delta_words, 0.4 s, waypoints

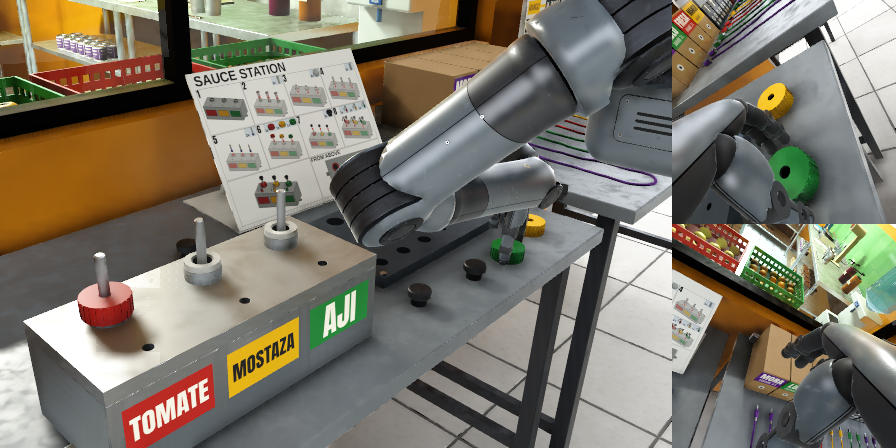R 348 77 1352, 0 100 -1, -49 1 87, 96, tips 17 -13 122, 29 106 123, 6 107 125, -18 107 121. L 314 528 1043, 0 100 1, -38 0 -92, 70, tips 17 -3 124, 28 -90 125, 6 -90 124, -13 -41 67. Base. Camera 543, 1 43 90, 100 -3 0

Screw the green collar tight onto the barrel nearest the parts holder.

Rr500500500 L right 0 close 14t500494500i500507500m500509500r500500500 B500500500
